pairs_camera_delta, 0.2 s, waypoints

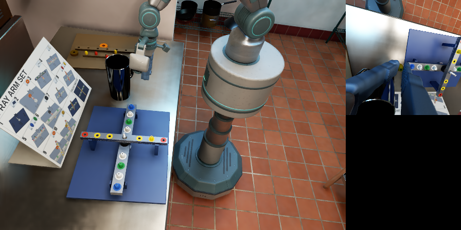R -112 -159 1044, -12 75 65, -17 63 -76, 12. Base. Camera 1777, 10 -64 -76

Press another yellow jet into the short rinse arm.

position x=-13 y=+41 z=-35 rotation rx=-0.5 ry=-1.4 rz=-1.3 grip=-3 | base forward=+0 left=+0 turn_left=+0.0
